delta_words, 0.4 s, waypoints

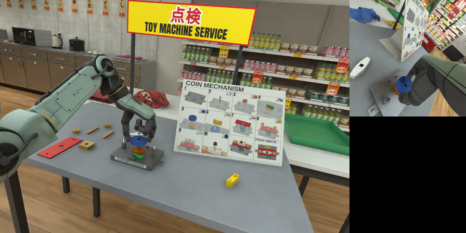R -89 337 652, 1 100 0, 99 -1 13, 35, tips 19 18 149, 19 90 150, 8 54 76, -13 52 68. Base. Camera 419, 4 35 93, 99 -10 0

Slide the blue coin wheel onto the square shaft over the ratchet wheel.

R down 10 tipaway 0 close 15t501511499i501490499m500499501r500499500 B500500500
